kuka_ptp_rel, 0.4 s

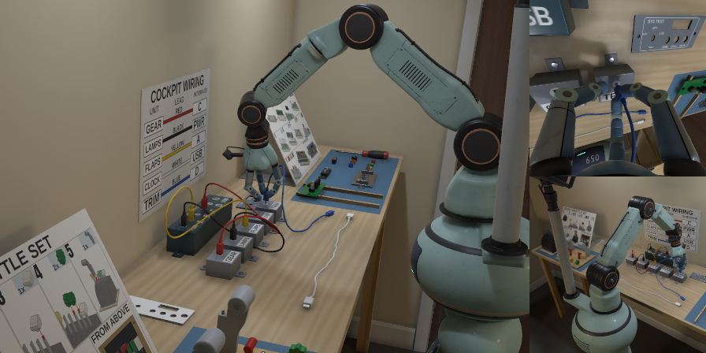R joints 5 43 90 -21 50 130, 521 -118 75, -12 -27 -96, -49 -82 29, 18, tips 0 -25 147, 12 6 145, -12 5 145. Torso joints 319. Base. Camera 95 1558 636, 24 -93 -29, -96 -27 7

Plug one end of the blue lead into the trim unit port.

PTP_REL {A1 6.38, A2 -4.27, A3 6.95, A4 18.56, A5 -11.83, A6 -19.32}
GRIP(2.5)
